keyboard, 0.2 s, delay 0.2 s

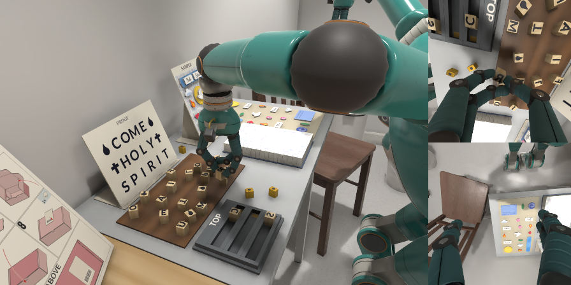R 383 180 995, 0 100 0, -47 0 -88, 126, tips 0 -75 146, 12 74 147, -12 74 147. L -1 373 579, 1 100 0, -95 1 31, 0, tips 0 14 145, 12 -15 147, -12 9 131. Base. Camera 1223, -2 47 88, 100 4 0

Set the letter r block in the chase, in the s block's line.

L> d16 f1 s38 e17
